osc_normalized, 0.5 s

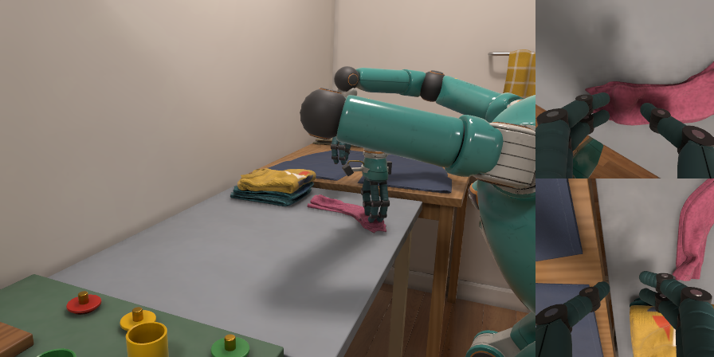R 571 -151 119, 1 0 -100, -10 100 0, 34, tips 0 -27 145, 12 25 147, -12 25 147. L 397 54 33, 0 1 -100, 66 -75 -1, 36, tips 0 27 146, 12 -26 147, -12 -26 146. Base. Camera 16 1133 425, 52 -81 -26, -84 -54 -1

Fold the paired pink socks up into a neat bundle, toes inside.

[0.020, -0.171, 0.049, 0.000, 0.000, 0.000, 0.45, 0.000, 0.000, 0.000, 0.000, 0.000, 0.000, 0.000, 0.000, 0.000, 0.000, 0.000, 0.000, 0.000, 0.000, 0.000, 0.43, 0.000, 0.000, 0.000, 0.000, 0.000, 0.000, 0.000, 0.000, 0.000, 0.000, 0.000, 0.000]
